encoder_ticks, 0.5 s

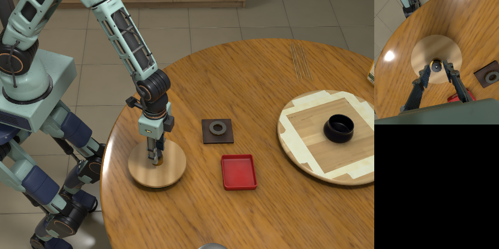R joints -15 29 -23 116 18 38 161, 460 -33 93, 1 0 -100, 2 100 0, 42. Torso joints 303. Base. Camera 786 -791 1224, -19 61 -77, 95 32 2
1879,2377,1784,3372,2257,2479,3876,42,303,0,0,2048

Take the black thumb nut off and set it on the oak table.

1879,2377,1784,3372,2257,2479,3876,2,303,0,0,2048
